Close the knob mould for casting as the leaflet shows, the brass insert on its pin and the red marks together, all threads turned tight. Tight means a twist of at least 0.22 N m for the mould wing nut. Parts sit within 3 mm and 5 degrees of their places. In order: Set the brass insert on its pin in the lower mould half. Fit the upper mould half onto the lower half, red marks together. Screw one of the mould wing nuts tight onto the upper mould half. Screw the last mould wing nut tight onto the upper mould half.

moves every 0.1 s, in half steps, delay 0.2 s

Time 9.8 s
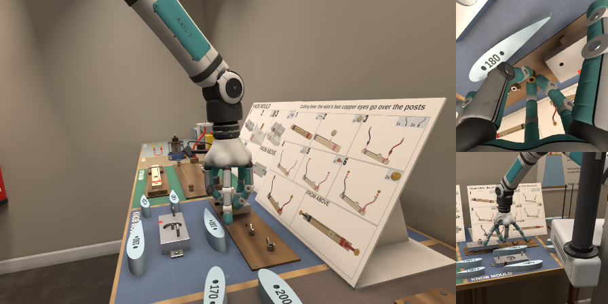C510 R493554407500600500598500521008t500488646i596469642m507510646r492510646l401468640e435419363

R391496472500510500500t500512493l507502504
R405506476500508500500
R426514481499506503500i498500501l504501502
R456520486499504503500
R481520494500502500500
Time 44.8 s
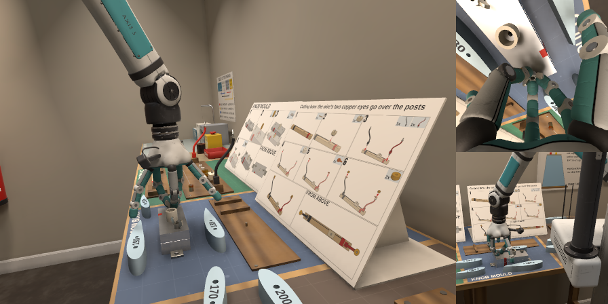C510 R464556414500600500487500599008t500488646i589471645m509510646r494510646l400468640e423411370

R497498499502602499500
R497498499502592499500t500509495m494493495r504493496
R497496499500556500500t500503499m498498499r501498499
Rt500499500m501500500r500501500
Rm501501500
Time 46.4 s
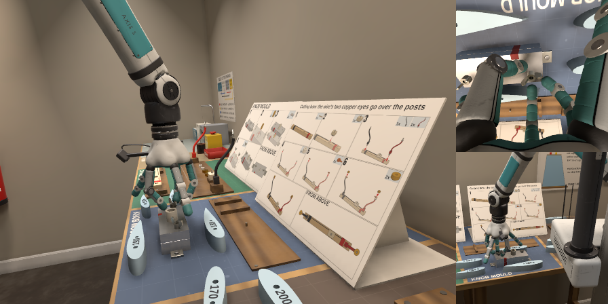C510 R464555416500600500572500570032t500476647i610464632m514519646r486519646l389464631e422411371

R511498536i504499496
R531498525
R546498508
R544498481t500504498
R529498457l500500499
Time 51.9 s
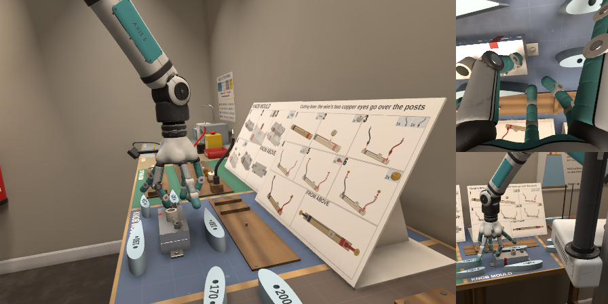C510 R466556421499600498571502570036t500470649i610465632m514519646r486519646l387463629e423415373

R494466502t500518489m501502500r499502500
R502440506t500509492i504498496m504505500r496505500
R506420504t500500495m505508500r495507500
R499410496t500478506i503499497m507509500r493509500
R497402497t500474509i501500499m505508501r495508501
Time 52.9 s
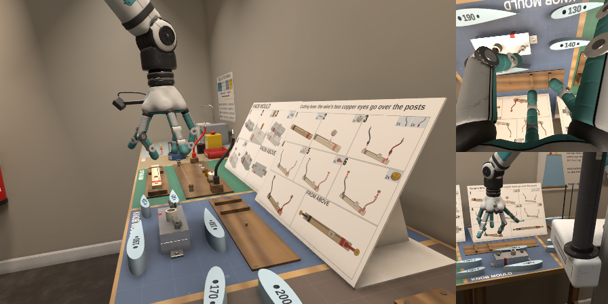C510 R464524421500600500572500570059t500463646i611464631m522530647r478531647l387463629e412395362

hold
R497498499i500500499
hold
hold
R497498497
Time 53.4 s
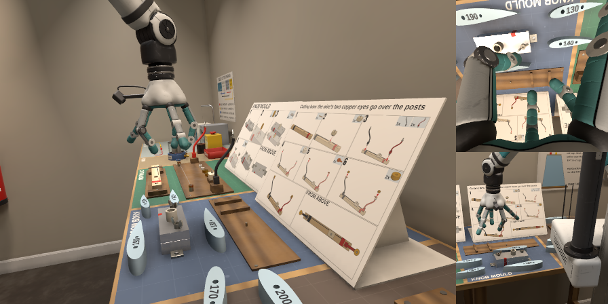C510 R464523421500600500572500570060t500462646i611464631m522530646r478531647l387463629e412395361

Ri502499498
Ri502499498
hold
Ri504499496
hold
Ri503499498
hold
Ri504499496
hold
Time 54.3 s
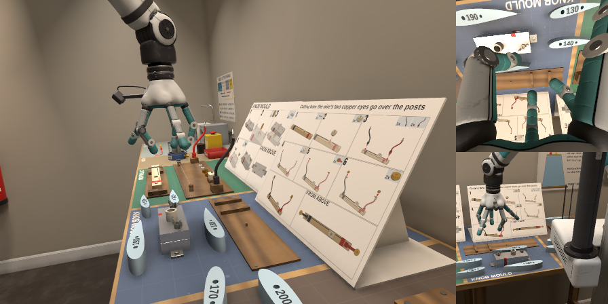C510 R463523421500600500572500570060t500462646i610464632m522530646r478531647l387463629e412395361

hold
hold
hold
hold
hold
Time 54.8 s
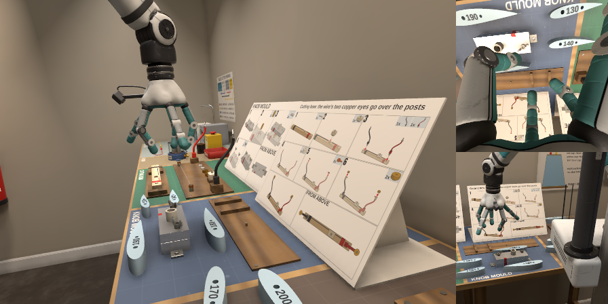C510 R463523421500600500572500570060t500462646i613463629m522530646r478531647l387463629e412395361

hold
hold
hold
hold
hold
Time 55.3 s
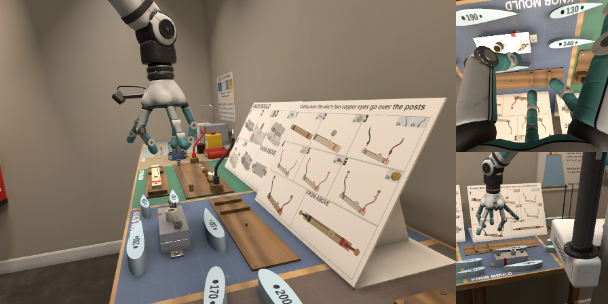C510 R463523421500600500572500570060t500462646i613463629m522530646r478531647l387463629e412395361

done
